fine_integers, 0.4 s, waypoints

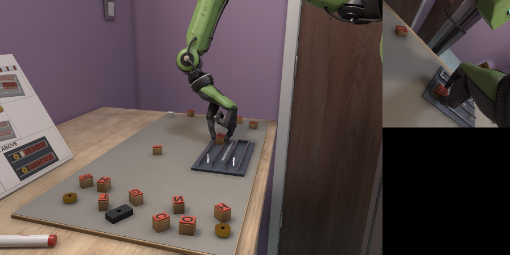R 397 -312 43, 18 14 -97, -70 71 -3, 10, tips 15 29 124, 15 64 125, 7 45 63, -10 43 56. Base. Camera 871 387 320, -46 -84 -29, -88 48 0
39715,-31180,4251,-11180,27001,902,1007,1458,2902,12436,1541,6358,12540,680,4460,6317,-1021,4323,5556,0,0,0

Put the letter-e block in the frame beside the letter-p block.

39742,-31172,4177,-11175,26998,912,1788,1486,2340,12443,1527,6976,12543,679,4412,6564,-1020,4227,5757,1,0,-3
